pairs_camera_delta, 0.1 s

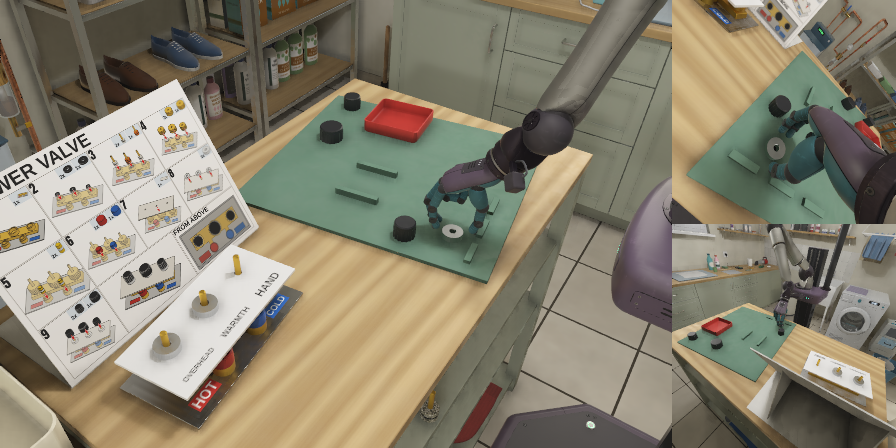R 214 -2 1055, 1 77 64, -93 -23 28, 50, tips 15 14 125, 24 79 126, 6 79 125, -10 40 66, -21 39 60. Base. Camera 1577, 0 -77 -64

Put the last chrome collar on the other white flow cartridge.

position x=-1 y=+10 z=+9 rotation rx=+0.1 ry=+0.1 rz=+0.0 grip=+1 thumb thumb_x=+0 thumb_y=+0 thumb_z=+0 index index_x=+0 index_y=+0 index_z=+0 middle middle_x=+0 middle_y=+0 middle_z=+0 ring ring_x=+0 ring_y=+0 ring_z=-1 little little_x=+0 little_y=+0 little_z=+0 | base forward=+0 left=+0 turn_left=+0.0
